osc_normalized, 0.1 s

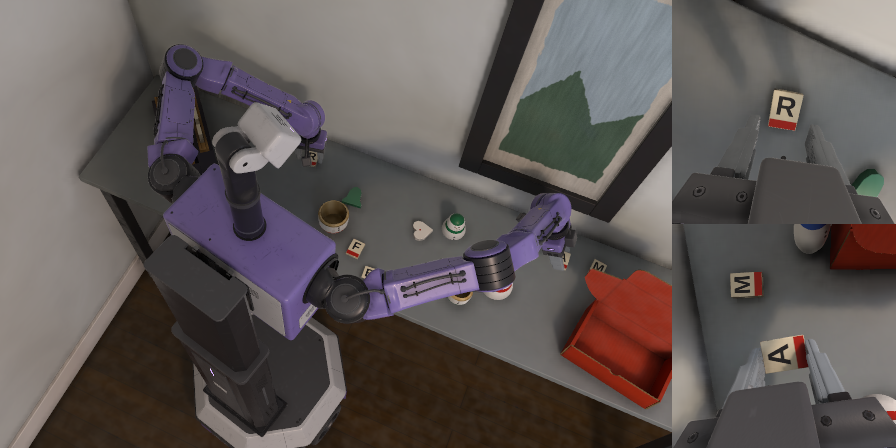R 592 -569 71, 9 -41 -91, -98 -20 -1, 48. L 467 166 45, 11 5 -99, 40 -92 0, 54. Base. Camera -368 -498 1595, 40 27 -88, 59 -81 2

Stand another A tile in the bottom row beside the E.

[-0.039, 0.126, 0.043, -0.003, 0.000, -0.107, 0.20, 0.000, 0.000, 0.000, 0.000, 0.000, 0.000, -0.15, 0.000, 0.000, 0.000]
